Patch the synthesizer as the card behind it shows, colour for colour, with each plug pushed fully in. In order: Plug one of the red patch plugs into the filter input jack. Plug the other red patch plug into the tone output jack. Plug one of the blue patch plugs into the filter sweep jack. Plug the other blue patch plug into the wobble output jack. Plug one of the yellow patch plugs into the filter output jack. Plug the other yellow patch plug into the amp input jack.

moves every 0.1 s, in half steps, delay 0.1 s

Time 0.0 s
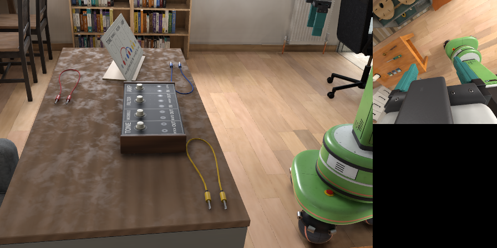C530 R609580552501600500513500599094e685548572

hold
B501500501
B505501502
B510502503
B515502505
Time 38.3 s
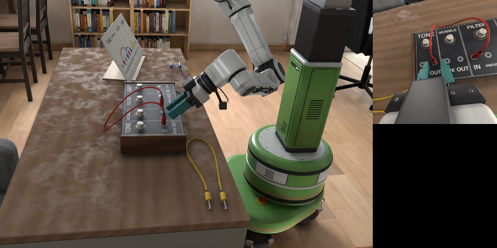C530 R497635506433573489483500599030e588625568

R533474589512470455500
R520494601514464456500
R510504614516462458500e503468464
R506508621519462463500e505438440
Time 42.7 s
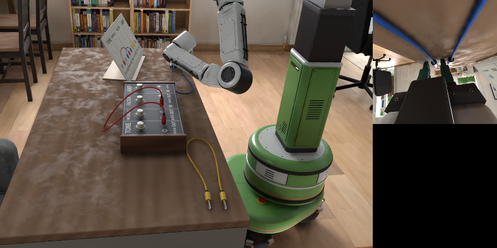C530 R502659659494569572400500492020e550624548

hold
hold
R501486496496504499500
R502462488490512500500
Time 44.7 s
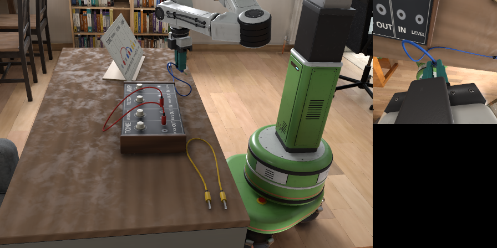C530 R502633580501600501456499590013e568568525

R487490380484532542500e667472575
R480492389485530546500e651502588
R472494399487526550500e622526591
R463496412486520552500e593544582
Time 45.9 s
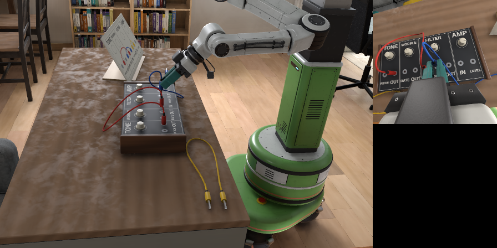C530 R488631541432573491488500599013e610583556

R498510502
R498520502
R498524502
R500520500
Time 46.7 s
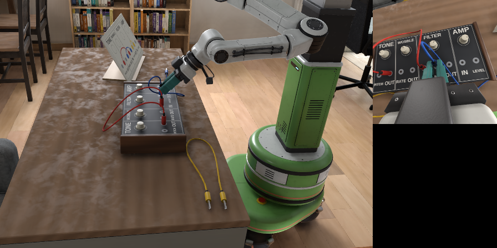C530 R487636541432573491488500599013e609586557

R500508500
R500516500
R500520500
R500522500
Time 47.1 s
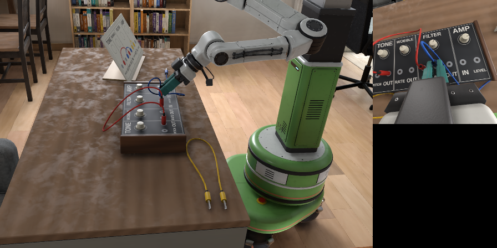C530 R487638541431572492488500599013e609587557

R500522500
R500520500
R500526500
R500526500
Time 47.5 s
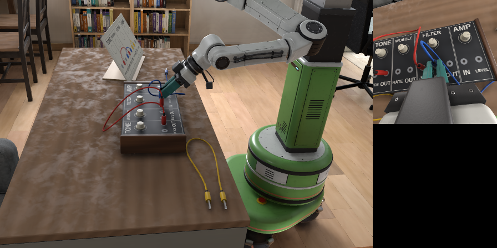C530 R487641541430571491488500599013e609589559

R500526500
R500520500
hold
R500514500
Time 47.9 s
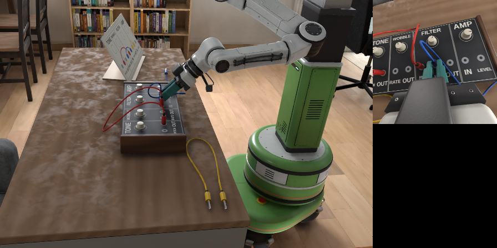C530 R487643541430571491488500599013e609590559

hold
hold
R500506500
R500500500
R500498500
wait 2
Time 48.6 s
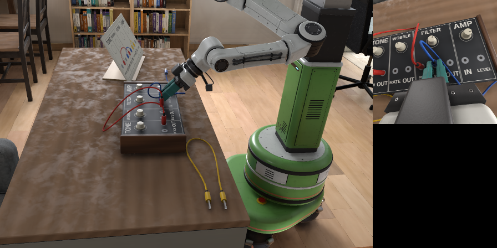C530 R487643541432572492488500599013e609589558

R500498500500502500517
hold
R500498500500500500500
hold
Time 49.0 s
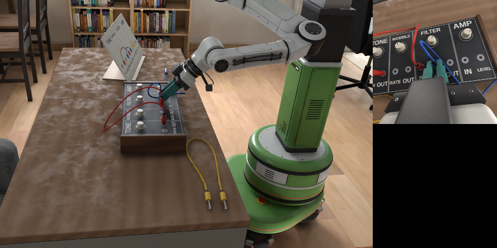C530 R487643541431572492488500599013e609589558

hold
hold
hold
hold
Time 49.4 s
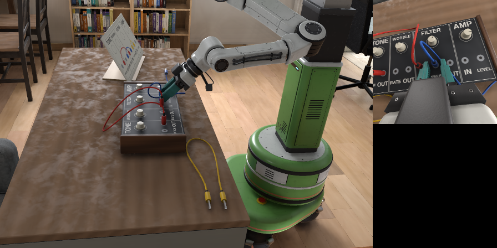C530 R487642541431572492488500599030e609589558

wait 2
R511474504501500494500
R523448506503498486500
R534422516505492474500
R540414528506484465500
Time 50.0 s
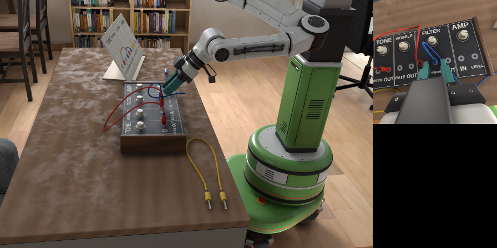C530 R492633543439579492486499599030e609579555

R533428541509474461500
R519454550511466459500
R508480558513462460500e399434406
R503496564515460462500e378454409
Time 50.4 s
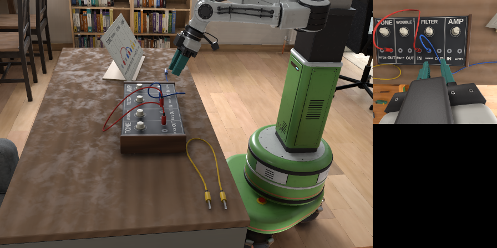C530 R497622553467594488463499593030e596561539

R497506571519460465500e366474421
R496510579520460467500
R495514584522460467500
R494516588526460468500
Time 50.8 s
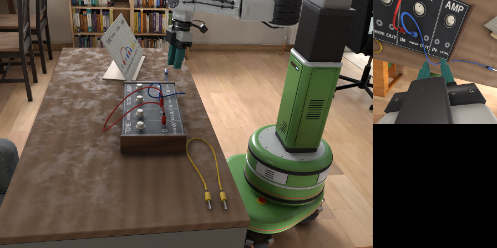C530 R496624569494600495437500578030e568559525

R493518594528458470500
R490520598529458475500
R488522599533460477500e427560497
R488522599534460480500
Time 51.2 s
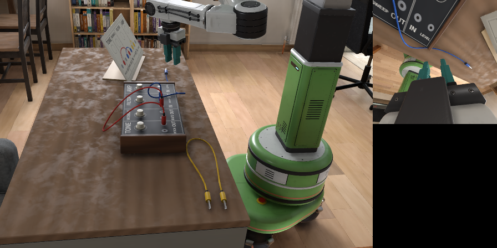C530 R494628589511598518417500555030e547570522

R488524601534458482500
R484526601535458484500
R482530598537460488500
R482536596538458493500
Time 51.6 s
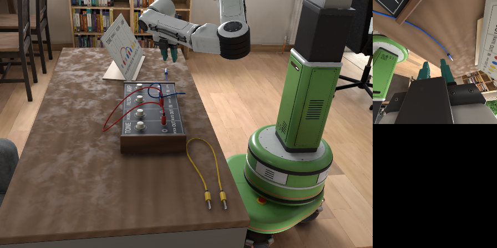C530 R491634611514588545404500528030e541588526

R483544594538458495500
R482548588537460497500
R483544570531466499500e552578550
R487534548522476502500
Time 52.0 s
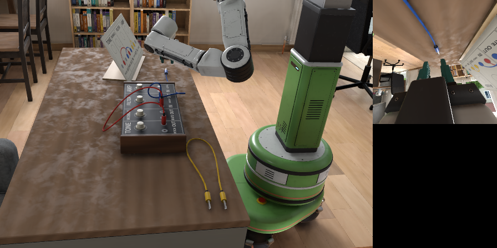C530 R488643629500573568400501500030e550609536

R493520525512488502500
hold
R500500500500498500500
hold
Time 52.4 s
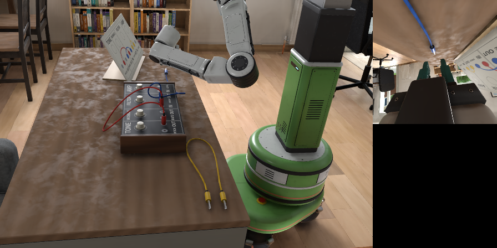C530 R487646633496569572400500494030e554613539

hold
R499510504
R501522508
R501534514
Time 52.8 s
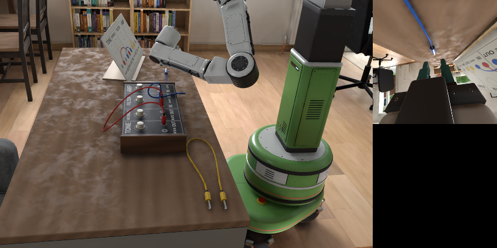C530 R487648634496569572400500494030e554614540

R501540516
R501540516
R500534512
R498524510
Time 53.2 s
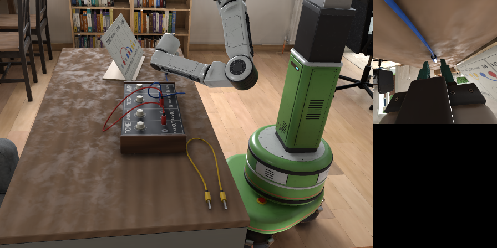C530 R487656637496569572400500494030e554617542

R499516506
hold
R500502500
R500500500
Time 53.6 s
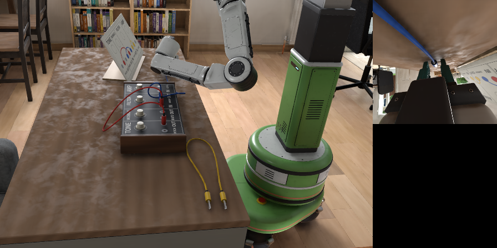C530 R487659638496569572400500494030e553618543

hold
R500500500500500500470
hold
hold
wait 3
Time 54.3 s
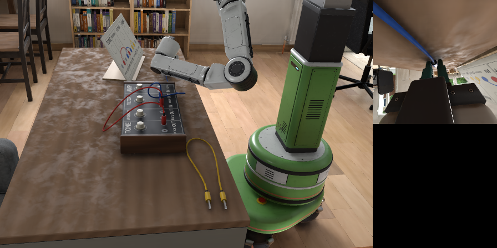C530 R487659638496569572400500494013e553618543

hold
hold
R502496500498502500500
R503474492492506501500
R504448480484512499500
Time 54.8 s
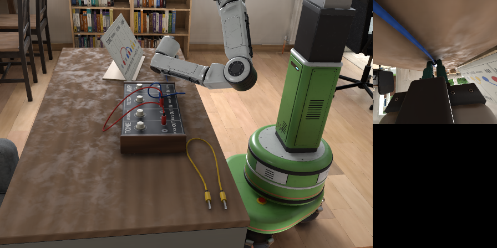C530 R487657637497571570400500496013e552617542

R508430459471524501500
R510424437463534501500
R510428421460540505500
R510438410460542507500
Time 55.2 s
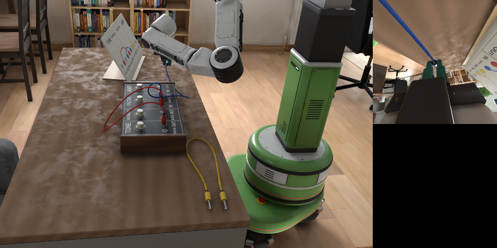C530 R489641624509586550402499518013e535601531

R512450401462542509500
R515458393463542512500
R517466383465540516500
R518472379464542518500
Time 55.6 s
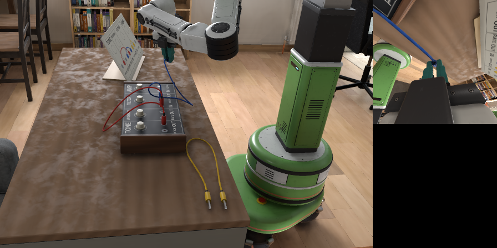C530 R492632602511597522412499547013e535580523

R519478375466542520500e594414485
R519482373467542523500e622420498
R519484371471540525500e650434515
R519488371473538528500e666448536
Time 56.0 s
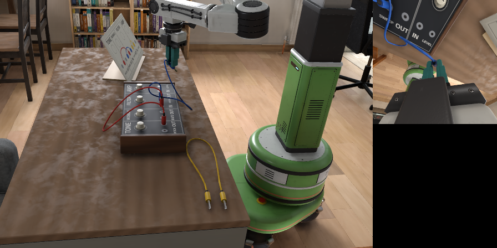C530 R495628575497600498430500572013e560563523

R519490373477538528500
R517488375476540530500
R512494376480540533500e652506591
R506496379481540537500e625518594
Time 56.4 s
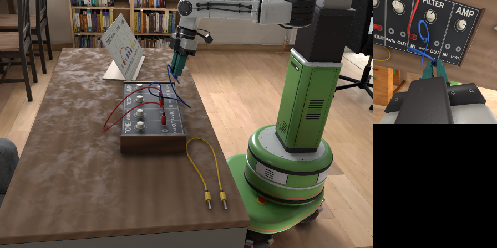C530 R499626548473595487454499589013e595560538

R494502387483540540500
R484506396485538540500
R475514416487530538500
R466520439492524535500
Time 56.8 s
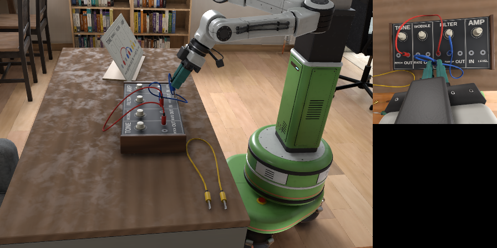C530 R496627526444582488479500598013e609572552

R463522467495516528500
R466520484496510520500
R478512496
hold
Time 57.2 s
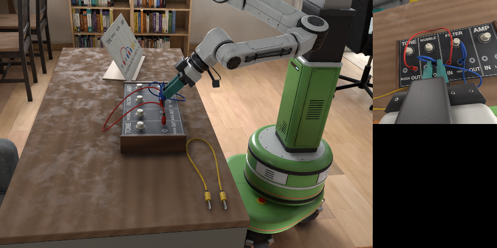C530 R490631521432573491488500599013e608584554

hold
hold
R500500500500514502500
R498502500500526502500e491510496
R498504500502532500500
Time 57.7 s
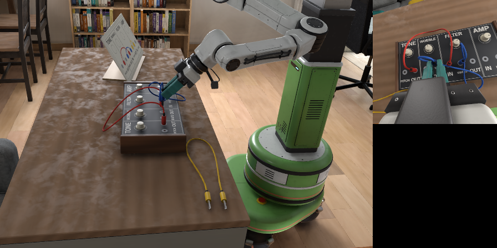C530 R490631521431572496494501600013e607586554

R500504500500532500500
R500504500500532500500
R498504500500532500500
R498504500500530500500
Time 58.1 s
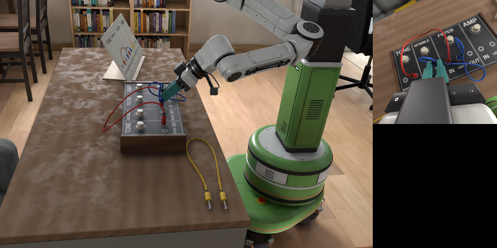C530 R490632521432572513518500598013e602589551

R500502500500528500500
R500502500500518500500
hold
hold
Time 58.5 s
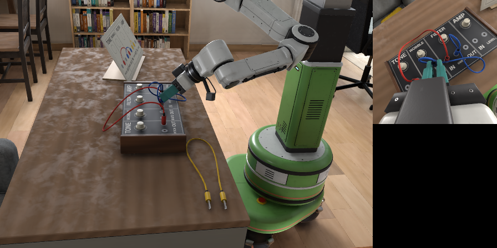C530 R489633521435572524534500594013e599590549

hold
R502502500e500492498
R502506500
R502512500
R500518500
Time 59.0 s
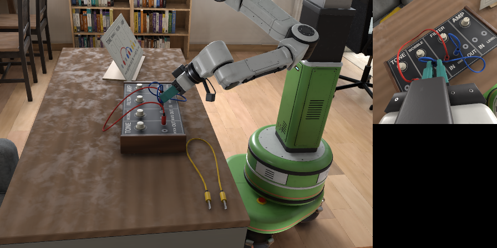C530 R490634521435572524534500594013e599590549

R500512500
hold
R500500500
hold
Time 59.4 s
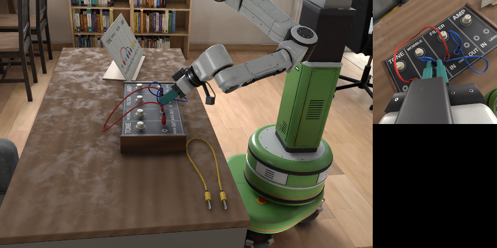C530 R490636521435572524534500594013e599591549

R500502500
R500508500
R500516500
R500520500
R500520500
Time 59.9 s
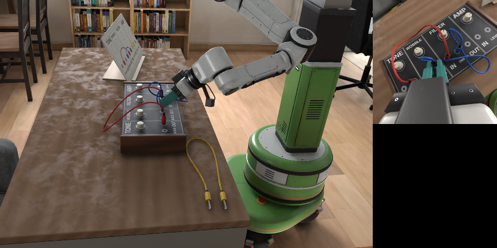C530 R490638521435572524534500594013e599593550

R500520500
R500518500498500498500
R500522500
R500526500
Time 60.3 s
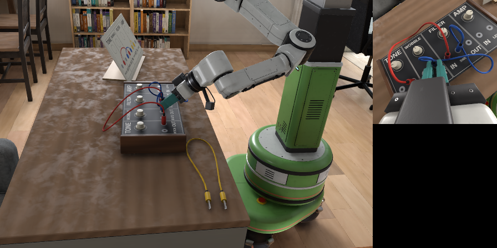C530 R490641521435572524534500594013e598595551

R500522500
R500518500
R500514500
hold
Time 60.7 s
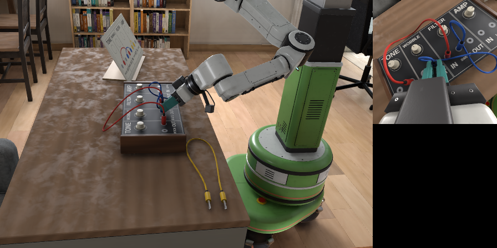C530 R490642521434571524534500594013e598596551

hold
R500506500
R500500500
R500498500e499486492
Re499486492
hold
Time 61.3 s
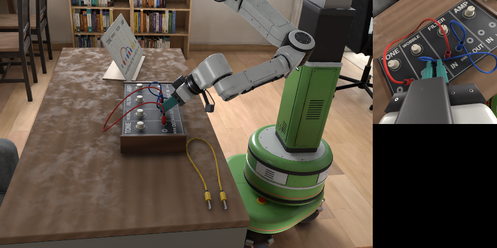C530 R490642521435572524534500594013e598594550

R500498500
hold
hold
R500498500500500500517
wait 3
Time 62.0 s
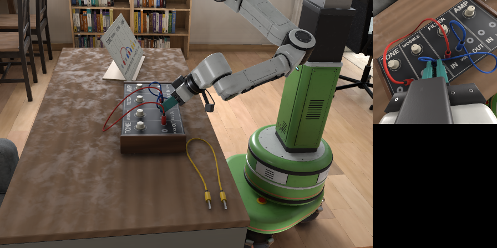C530 R490642521435573524534500594013e598594550

hold
hold
hold
hold
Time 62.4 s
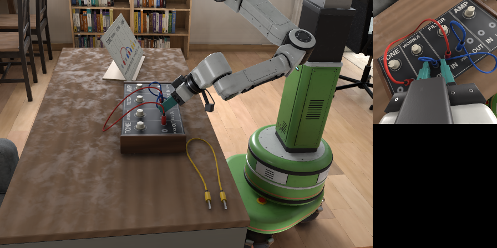C530 R490642521435573524534500594030e598594550

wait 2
R516480493497502491500
R533458484493504482500
R548448468487510471500
R557454457484518463500
